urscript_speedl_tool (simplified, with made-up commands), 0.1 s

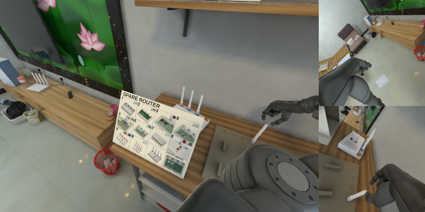R 530 454 423, -3 100 4, -61 -5 79, 12, tips 15 27 124, 15 66 126, 6 44 74, -10 40 66, -21 39 60. L -512 214 -120, 0 100 0, 76 0 -65, 96, tips 15 12 123, 21 -106 124, 4 -106 125, -13 -107 122, -28 -104 102. Base. Head -39 40. Camera 640, 1 66 75, 100 -1 0

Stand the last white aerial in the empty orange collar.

right: speedl(in_tool([0.000, 0.000, 0.000, 0.00, 0.00, 0.00]), a=5)
right: rq_move(221)
right: set_thumb([0.000, 0.000, 0.000])
right: set_index([0.000, 0.000, 0.000])
right: set_middle([0.000, 0.000, 0.000])
right: set_ring([0.000, 0.000, 0.000])
right: set_little([0.000, 0.000, 0.000])
left: speedl(in_tool([0.000, 0.000, 0.000, 0.00, 0.00, 0.00]), a=5)
left: rq_move(0)
left: set_thumb([0.000, 0.000, 0.000])
left: set_index([0.000, 0.000, 0.000])
left: set_middle([0.000, 0.000, 0.000])
left: set_ring([0.000, 0.000, 0.000])
left: set_little([0.000, 0.000, 0.000])
set_base([0.000, 0.000, 0.00])
set_head([0.00, 0.00])
